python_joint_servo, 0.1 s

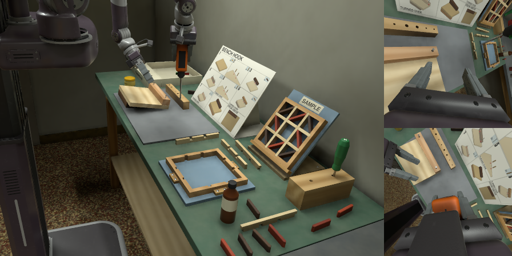R joints -26 40 21 85 37 25 -80, 475 78 283, 9 33 -94, 96 -27 0, 46. L joints 35 34 75 68 -90 -44 -135, 385 229 150, 43 -54 -72, -31 -84 45, 75. Torso joints 909. Base. Camera 53 -1140 637, 33 83 -45, 94 -34 6
right.servo_j([-0.460, 0.703, 0.366, 1.481, 0.640, 0.431, -1.403])
right.gripper.move(0.046)
left.servo_j([0.615, 0.595, 1.301, 1.187, -1.578, -0.761, -2.352])
left.gripper.move(0.075)
torso.move(0.909)
base.move(0.000, 0.000, 0.000)

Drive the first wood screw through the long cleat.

right.servo_j([-0.462, 0.703, 0.363, 1.483, 0.634, 0.432, -1.396])
right.gripper.move(0.036)
left.servo_j([0.617, 0.597, 1.299, 1.186, -1.580, -0.762, -2.351])
base.move(-0.007, 0.053, -0.030)
